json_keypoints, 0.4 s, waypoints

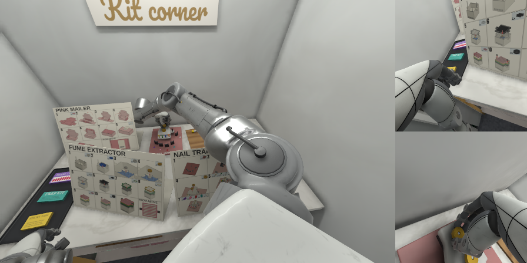R 750 -513 65, 0 0 -100, -23 -97 0, 19, tips 16 32 134, 26 67 135, 6 67 134, -11 46 60. L 470 135 132, 0 0 -100, -100 0 0, 104, tips 9 10 133, 25 -112 135, 6 -113 135, -11 -113 131. Base. Head -53 41. Camera 109 -67 660, 45 -60 -66, -79 -61 0
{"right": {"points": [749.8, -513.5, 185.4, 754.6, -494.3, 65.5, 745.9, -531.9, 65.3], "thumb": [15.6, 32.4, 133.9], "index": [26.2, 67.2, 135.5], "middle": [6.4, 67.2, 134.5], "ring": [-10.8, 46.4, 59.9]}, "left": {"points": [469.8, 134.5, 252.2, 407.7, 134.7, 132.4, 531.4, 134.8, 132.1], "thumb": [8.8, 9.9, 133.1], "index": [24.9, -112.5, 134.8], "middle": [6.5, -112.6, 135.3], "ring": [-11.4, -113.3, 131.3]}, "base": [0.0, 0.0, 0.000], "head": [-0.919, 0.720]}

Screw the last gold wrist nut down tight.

{"right": {"points": [750.1, -513.4, 185.4, 754.4, -495.5, 65.3, 745.8, -531.9, 65.4], "thumb": [15.5, 32.2, 134.0], "index": [26.4, 67.7, 135.3], "middle": [6.4, 67.1, 134.1], "ring": [-10.8, 46.2, 60.2]}, "left": {"points": [468.5, 133.5, 253.2, 406.6, 133.6, 133.2, 530.3, 133.6, 133.1]}, "base": [-0.3, 0.3, 0.000], "head": [-0.917, 0.721]}
